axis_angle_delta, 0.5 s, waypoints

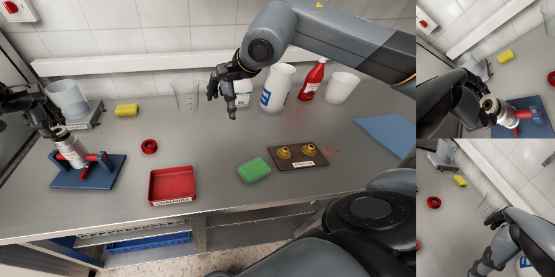R 485 -235 227, 0 0 -100, 100 7 0, 92, tips 17 -8 123, 28 100 125, 6 102 125, -17 101 121. L 592 203 201, -1 0 -100, -100 2 1, 37, tips 17 -18 123, 26 -73 125, 6 -71 124, -13 -40 61. Base. Head -24 46. Camera 123 -33 512, 64 -28 -72, -40 -92 0

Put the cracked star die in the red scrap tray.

right position: 3.1 12.6 0.8; rotation: -0.01 0.00 1.00 10.2; gripper: 5.3; thumb: 0.0 2.0 0.0; index: -0.2 -1.8 0.0; middle: 0.0 -1.8 0.0; ring: 0.2 -2.0 0.0
left position: -1.6 8.4 3.9; rotation: -0.07 0.07 -0.99 3.8; gripper: 2.2; thumb: 0.1 -1.2 -0.2; index: 0.0 0.6 -0.1; middle: 0.0 0.7 -0.2; ring: 0.0 -0.1 -0.4
base: 0.0 0.0 0.0
head: 0.2 -0.1
